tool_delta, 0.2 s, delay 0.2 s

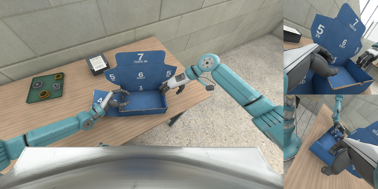R 152 507 302, -3 100 1, -100 -3 -9, 59, tips 15 10 124, 22 84 125, 5 83 123. L -76 524 279, 95 28 13, 9 15 -98, 33, tips 18 -24 124, 21 -72 125, 6 -72 125. Base. Head 0 60. Camera 595, 0 87 50, 100 0 0

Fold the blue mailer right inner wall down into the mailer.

R501495519503502500501t500500500i499500500m498502503 L492502502500501498503t497503500i500500500m498500500 B500500500 E499500
